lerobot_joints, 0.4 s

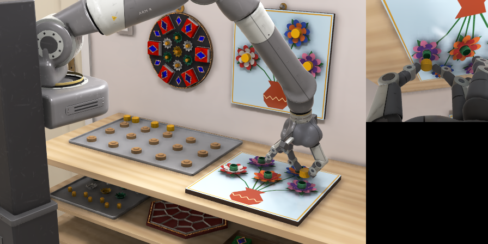R joints 48 62 13 81 -4 30 -140, 630 -388 890, 30 4 -95, 5 100 5, 27, tips 0 -27 176, 30 111 167, 0 23 178, -30 112 167. Torso joints 903. Base. Camera -680 -1134 1527, 69 65 -32, 69 -72 1
{"j1.pos": 48.0, "j2.pos": 62.0, "j3.pos": 13.1, "j4.pos": 81.1, "j5.pos": -4.0, "j6.pos": 30.4, "j7.pos": -140.4, "grip.pos": 18, "thumb_x.pos": 0.0, "thumb_y.pos": -27.4, "thumb_z.pos": 175.6, "index_x.pos": 30.3, "index_y.pos": 111.1, "index_z.pos": 167.4, "middle_x.pos": 0.0, "middle_y.pos": 23.0, "middle_z.pos": 177.7, "ring_x.pos": -30.3, "ring_y.pos": 112.0, "ring_z.pos": 167.4, "t1.pos": 902.6, "forward.pos": 0.0, "left.pos": 0.0, "turn_left.pos": 0.0}

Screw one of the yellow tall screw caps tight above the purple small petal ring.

{"j1.pos": 48.1, "j2.pos": 62.2, "j3.pos": 13.1, "j4.pos": 81.7, "j5.pos": -3.8, "j6.pos": 29.6, "j7.pos": -140.2, "grip.pos": 8, "thumb_x.pos": 0.0, "thumb_y.pos": -24.7, "thumb_z.pos": 175.6, "index_x.pos": 30.3, "index_y.pos": 111.9, "index_z.pos": 166.7, "middle_x.pos": 0.0, "middle_y.pos": 19.6, "middle_z.pos": 176.9, "ring_x.pos": -30.3, "ring_y.pos": 117.3, "ring_z.pos": 163.0, "t1.pos": 902.5, "forward.pos": 0.0, "left.pos": 0.0, "turn_left.pos": 0.0}
